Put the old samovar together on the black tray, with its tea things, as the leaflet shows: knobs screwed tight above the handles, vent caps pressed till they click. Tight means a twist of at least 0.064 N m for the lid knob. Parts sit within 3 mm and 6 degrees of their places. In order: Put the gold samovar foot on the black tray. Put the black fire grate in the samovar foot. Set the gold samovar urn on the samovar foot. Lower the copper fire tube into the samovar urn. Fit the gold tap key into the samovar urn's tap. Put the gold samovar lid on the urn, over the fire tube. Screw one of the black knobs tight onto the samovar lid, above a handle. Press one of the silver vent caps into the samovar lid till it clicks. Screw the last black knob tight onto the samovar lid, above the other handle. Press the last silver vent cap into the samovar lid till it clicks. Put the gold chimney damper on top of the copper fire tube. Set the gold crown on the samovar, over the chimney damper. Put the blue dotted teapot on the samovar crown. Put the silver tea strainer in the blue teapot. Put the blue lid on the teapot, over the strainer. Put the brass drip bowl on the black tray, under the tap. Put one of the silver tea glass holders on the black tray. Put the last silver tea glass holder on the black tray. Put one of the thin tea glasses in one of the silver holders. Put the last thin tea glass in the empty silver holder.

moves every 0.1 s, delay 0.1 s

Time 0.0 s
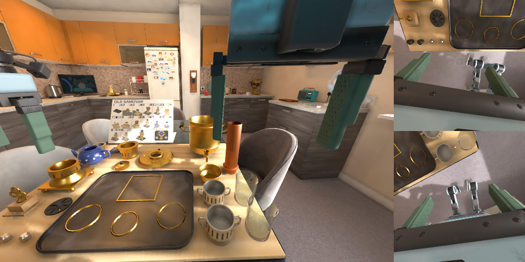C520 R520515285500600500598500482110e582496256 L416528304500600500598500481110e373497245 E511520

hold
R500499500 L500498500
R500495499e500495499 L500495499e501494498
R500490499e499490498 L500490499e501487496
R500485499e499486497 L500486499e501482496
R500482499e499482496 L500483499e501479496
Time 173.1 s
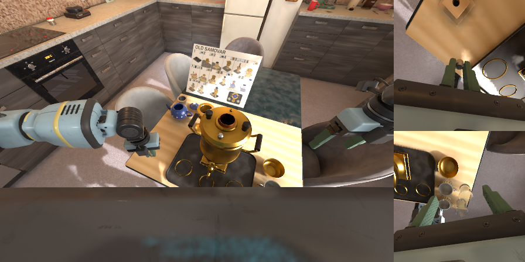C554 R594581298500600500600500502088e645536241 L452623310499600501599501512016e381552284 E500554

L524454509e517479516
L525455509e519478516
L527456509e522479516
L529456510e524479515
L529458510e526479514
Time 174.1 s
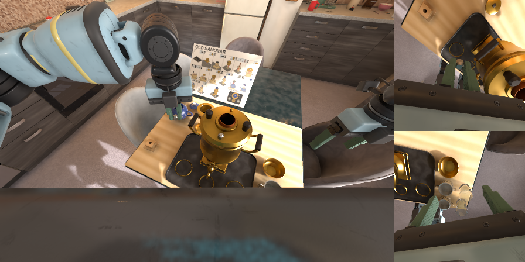C554 R594581298500600500600500502088e645536241 L484576321499600501599501511016e407528300 E500554

L541470511
L544476511
L546481511e549487502
L549490511e551490499
L549500511
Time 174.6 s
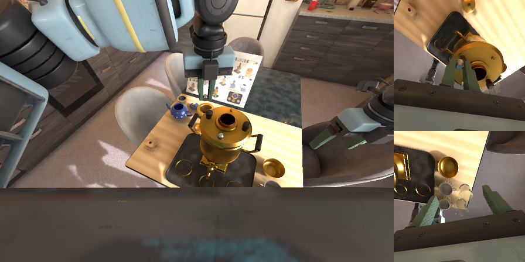C554 R594581298500600500600500502088e645536241 L508562327499600500599501511016e432520304 E500554

L547514509
L541524507
L526527505
L511525502
L503516501
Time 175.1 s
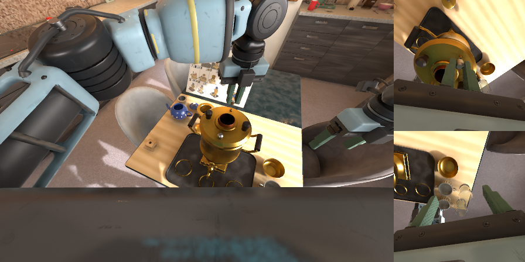C554 R594581298500600500600500502088e645536241 L528572331499600501599501511016e456524303 E500554

hold
hold
hold
L499504499
L499507497
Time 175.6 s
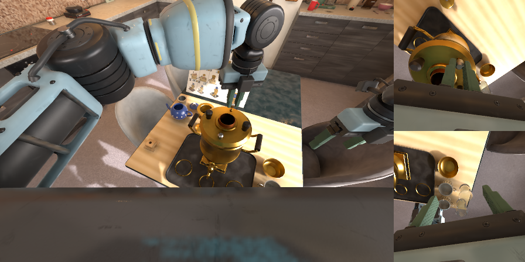C554 R594581298500600500600500502088e645536241 L529574331500600501599500511016e457526303 E500554

L500509498
L500509499
L500508500
L500505500
hold
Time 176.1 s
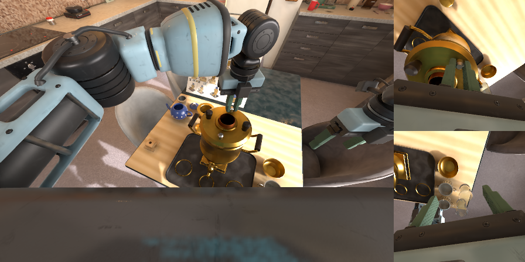C554 R594581298500600500600500502088e645536241 L529579330500600501599500511016e456529304 E500554

L500502500
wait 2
L500505500
L500507500e501500500
L500507500
hold
L500504500
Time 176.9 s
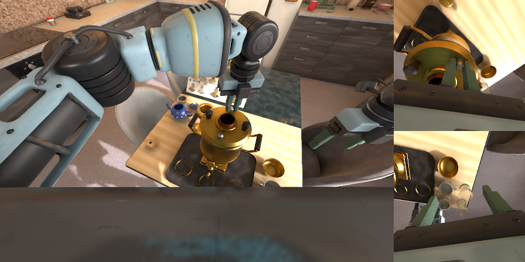C554 R594582298500600500600500502088e645536241 L529579331500600501599500511016e456529304 E500554

L500502500499500501500
L500499500
L500497500
hold
hold
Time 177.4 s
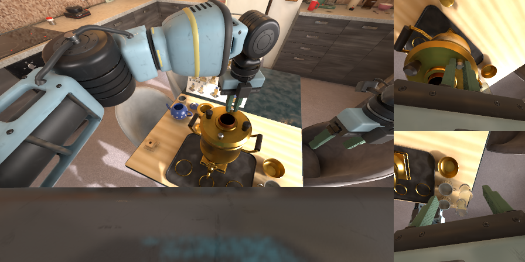C554 R594581298500600500600500502088e645536241 L529579331499600501599501511016e457528303 E500554

hold
hold
L500500499
L499501499500500500515
L499501500500500500512
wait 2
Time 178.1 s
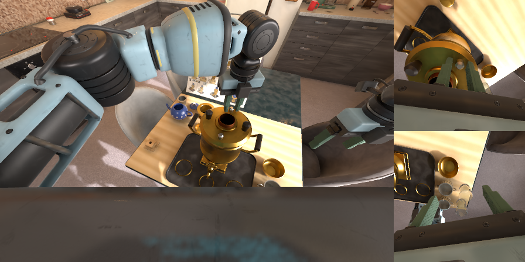C554 R594581298500600500600500502088e645536241 L528579331499600501599501511028e456528304 E500554

hold
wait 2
L500487500
L497474501
L481470504
L464474507500500500508
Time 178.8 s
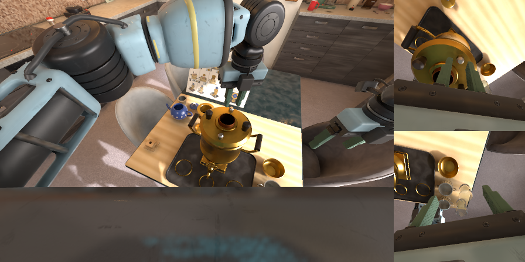C554 R594581298500600500600500502088e645536241 L527572331499600501599501511028e456526303 E500554

L453485510e456491505
L448498511e452497504
L448507511e452504502
L449511511e453508499
L449516511e455511497
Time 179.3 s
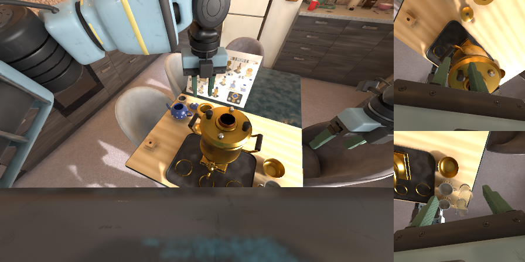C554 R594581298500600500600500502088e645536241 L501568336500600501599500511036e433522305 E500554

L450519510499499500500e457512495
L451522510e459513493
L452523510e462514491
L453524509e465514490
L454525509e467513488
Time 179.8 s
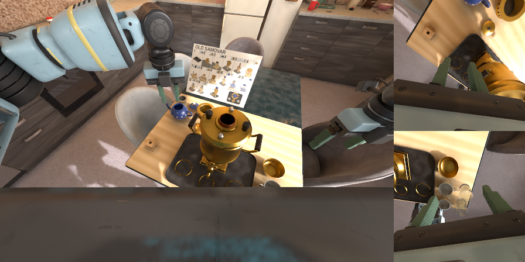C554 R594581298500600500600500502088e645536241 L473579341500600500599500512036e409530301 E500554

L453528509
L454527510
L455530509
L456531509
L457532509
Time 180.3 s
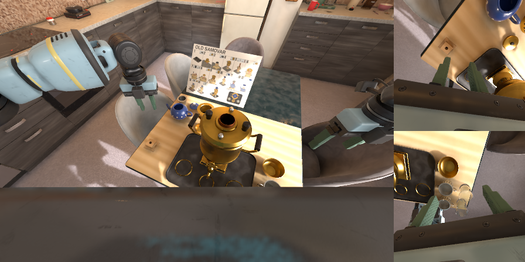C554 R594582298500600500600500502088e645536241 L450593346500600500599500512036e393538294 E500554

L459531508e483511488
L467526506e487508491
L477520504e492507494
L489511502
L497502502
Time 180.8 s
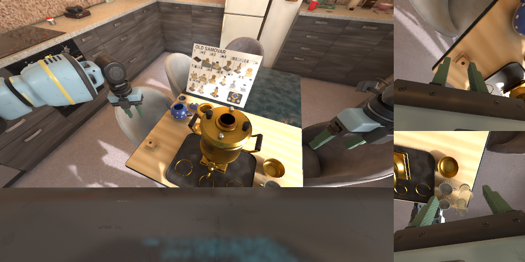C554 R594581298500600500600500502088e645536241 L430609349500600500599500512036e385544288 E500554

hold
hold
hold
L500500500 B499502496
B498505490
B497509482
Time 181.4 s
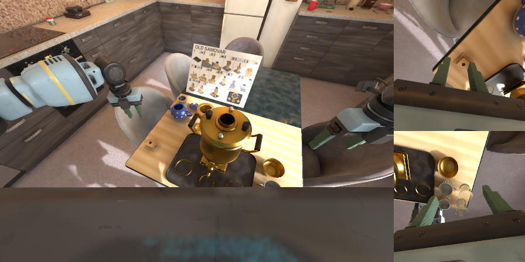C554 R594581298500600500600500502088e645536241 L430609350500600500599500512036e384544288 E500554

B496514475
B496518469
B495521463
B494523457
B494526451
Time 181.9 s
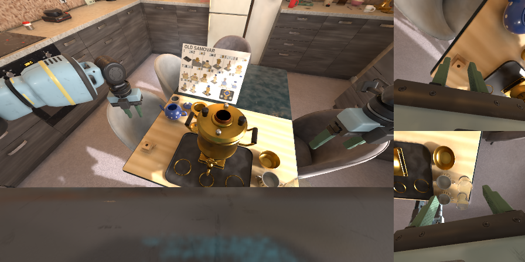C554 R594581298500600500600500502088e645536241 L430609350500600500599500512036e385544288 E500554

B494529446
B493532442
B492534439
B492536436
B492537433
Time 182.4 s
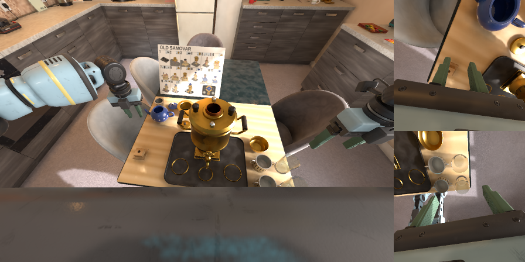C554 R594581298500600500600500502088e645536241 L430609350500600500599500512036e385544288 E500554

B492538431
B492538430
B492538430
B492538431
B492538432
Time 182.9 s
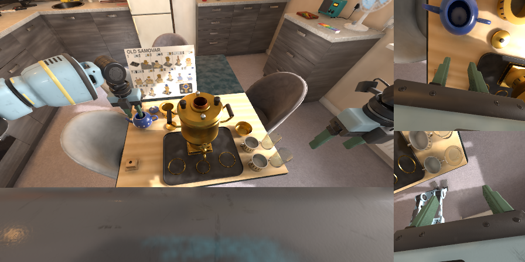C554 R594581298500600500600500502088e645536241 L430609350500600500599500512036e385545288 E500554

B493536434
B493534437
B493533441
B493530445
B494528449
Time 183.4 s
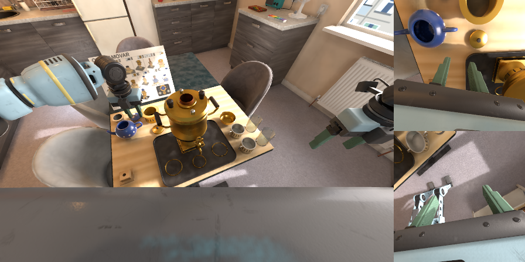C554 R594581298500600500600500502088e645536241 L430609350500600500599500512036e385544288 E500554

B494525455
B495521461
B496518467
L501500500 B496514473
B497511480
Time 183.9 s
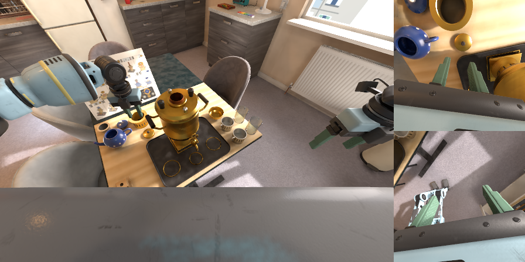C554 R594581298500600500600500502088e645536241 L430609350500600500599500512036e385545288 E500554

B498507487
hold
hold
hold
hold
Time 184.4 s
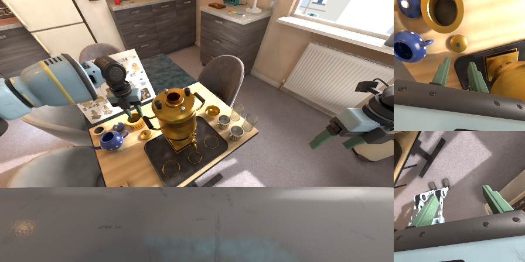C554 R594581298500600500600500502088e645536241 L430609350500600500599500512036e385545288 E500554

hold
L490505498
L480510496
L472519495
L473526496
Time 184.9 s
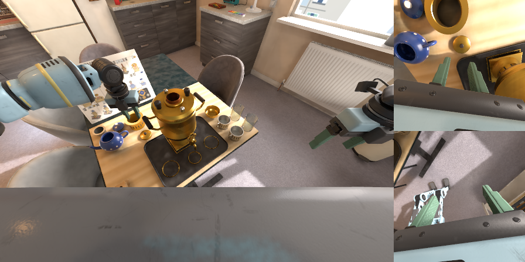C554 R594581298500600500600500502088e645536241 L426611349500600500599500512036e382546286 E500554

L492532500500501501500
L514535505
L524536507e520515514
L523535506e520515513
L513529503e515514508
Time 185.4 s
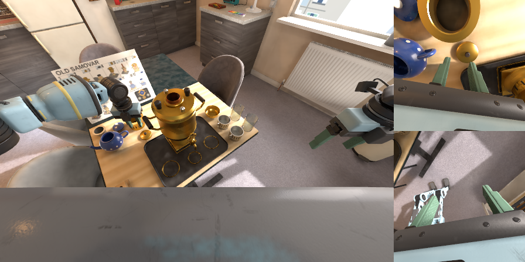C554 R594581298500600500600500502088e645536241 L425629350499600500599501511036e385553287 E500554

L505523501e508511503
L501512500e503505501
hold
hold
L500500500
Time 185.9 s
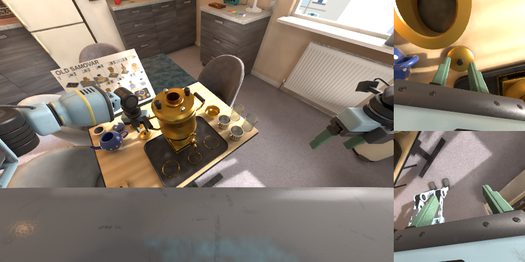C554 R594581298500600500600500502088e645536241 L429639350499600500599501511036e389558289 E500554

L500501500
L502505498
L503509496500501499500
L502512497
L500512499501500500500
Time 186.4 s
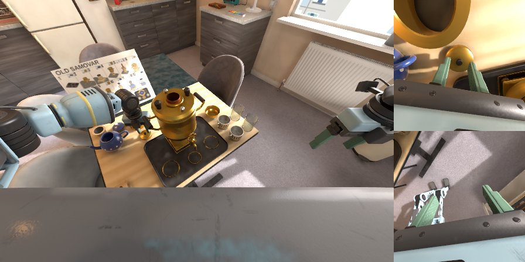C554 R594581298500600500600500502088e645536241 L430641350500600500599500510036e390559289 E500554

L500507500
hold
hold
L500500500500500500464
hold
hold
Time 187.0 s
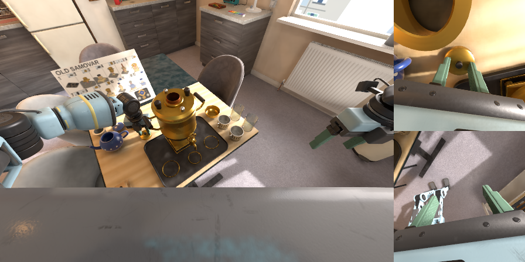C554 R594581298500600500600500502088e645536241 L430644349500600501599500511036e390560289 E500554

hold
hold
hold
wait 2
L500487499
L498473496
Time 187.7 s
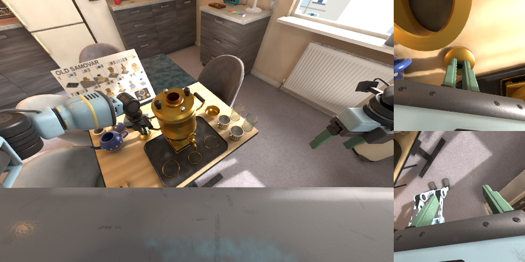C554 R594581298500600500600500502088e645536241 L430643349500600501599500510012e390560289 E500554

L493463488
L489459478
L487456474e473476481
L489456473e475476480
L492454474e479478481
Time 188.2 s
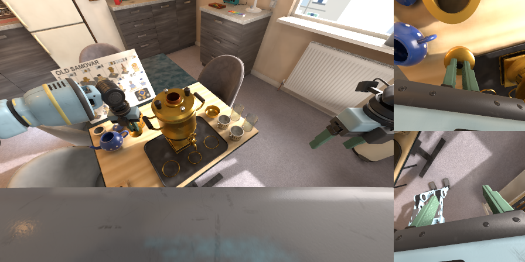C554 R594581298500600500600500502088e645536241 L425622340500600502599500510012e379551282 E500554

L496454475e483481483
L501451479499500500500e488481486
L505451481e493482491
L510450485e498481497
L515451488e503481503
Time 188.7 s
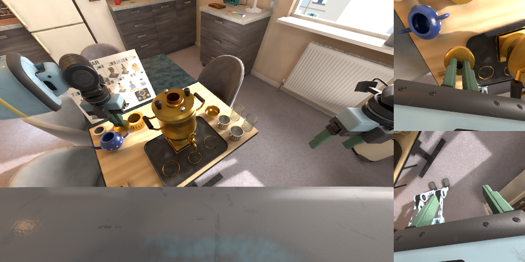C554 R594582298500600500600500502088e645536241 L425596328499600501599500510012e370540273 E500554

L522451493
L526453498
L530457503
L534459506
L538463510e530478524
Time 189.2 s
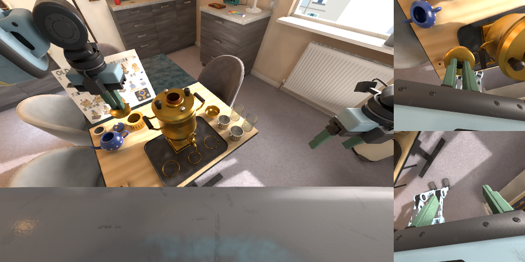C554 R594582298500600500600500502088e645536241 L438571326499600501599501510012e376530279 E500554

L540467513e534478524
L542473516e538482524
L544479519500500499500e541486523
L546488522e545489522
L545497523500500500500
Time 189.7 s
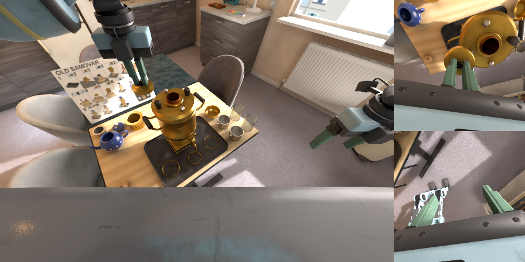C554 R594581298500600500600500502088e645536241 L461555335499600500599501510012e396519293 E500554

L539514521
L531529517
L517533511
L506528505
L501516501
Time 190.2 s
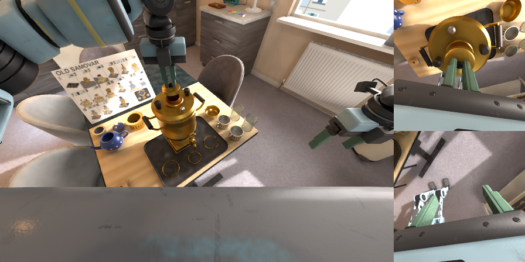C554 R594582298500600500600500502088e645536241 L477566344499600500599501511012e414522301 E500554

L499506500
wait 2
L500500500
hold
L500502499
L500505497501500500500
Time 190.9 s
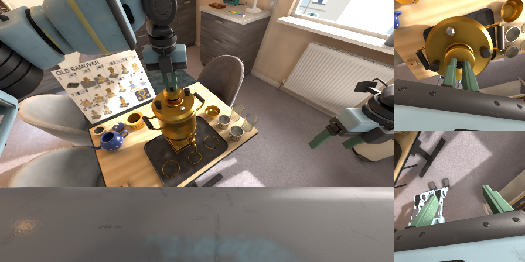C554 R594582298500600500600500502088e645536241 L478569344499600500599501510012e414525302 E500554

L499508497
L499509499
L500509500
L500507500
L500505500
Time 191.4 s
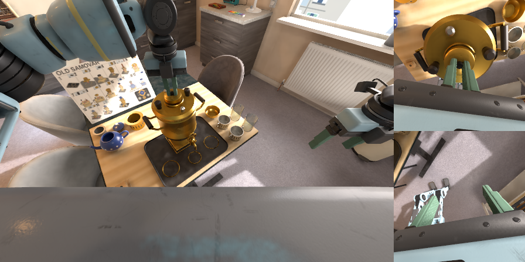C554 R594582298500600500600500502088e645536241 L478573343499600501599501510012e412527302 E500554

hold
hold
L500501500
L500500500500500500518
hold
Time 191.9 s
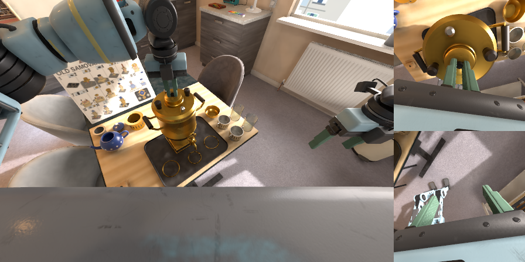C554 R594582298500600500600500502088e645536241 L477574343499600501599501510014e412527302 E500554

hold
hold
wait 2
L498487501e501490499
L494475503500501500500e499484497
L481470509500502500500
